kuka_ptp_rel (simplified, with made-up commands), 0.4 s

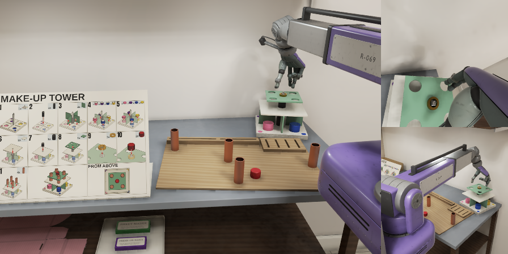R joints -4 91 196 -23 -77 61, 782 -7 188, -10 15 -98, 57 -80 -18, 90, tips 16 -8 122, 22 101 120, 5 95 124, -9 31 78, -18 32 70. Torso joints 695. Base. Camera -376 524 538, 91 -13 -39, -14 -99 -1

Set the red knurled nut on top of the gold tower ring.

PTP_REL {A1 -0.30, A2 0.04, A3 -3.0, A4 -0.14, A5 -0.28, A6 0.49}
GRIP(92.0)
SET_thumb({thumb_x -1.0, thumb_y 3.7, thumb_z 0.5})
SET_index({index_x 0.1, index_y -3.0, index_z 1.0})
SET_middle({middle_x 0.7, middle_y -3.3, middle_z -0.1})
